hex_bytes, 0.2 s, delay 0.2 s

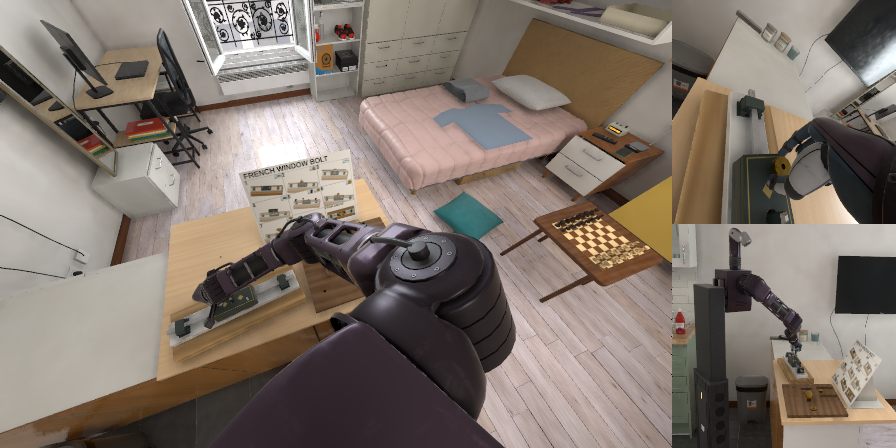R -371 699 195, 1 100 0, -97 1 24, 14, tips 13 21 104, 15 58 106, 5 38 53, -8 34 48, -18 33 43. Base. Head -48 55. Camera 810, 0 82 57, 100 0 0

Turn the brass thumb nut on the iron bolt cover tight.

8088058087F77EF616CF98008008007F380080080080881980080081A80D7F3826800800800800800
